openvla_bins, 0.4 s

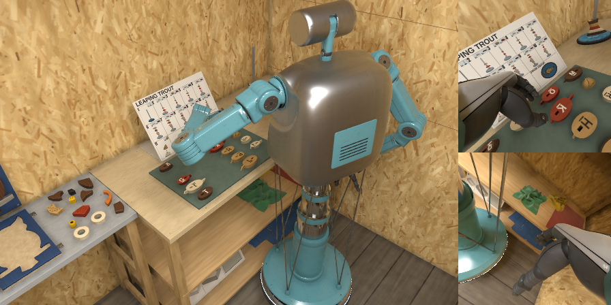R 591 170 1895, 14 92 37, -69 -18 70, 96, tips 15 -12 123, 21 106 124, 4 106 125. L -100 -90 1730, 30 65 70, 54 49 -68, 41, tips 15 -19 124, 21 -75 125, 4 -75 125. Base. Camera 1950, -5 -79 -61

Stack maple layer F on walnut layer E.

128 128 128 128 128 128 255 128 128 128 128 128 128 128 128 128 134 129 129 128 127 127 109 128 128 128 128 128 128 128 128 128 128 128 128
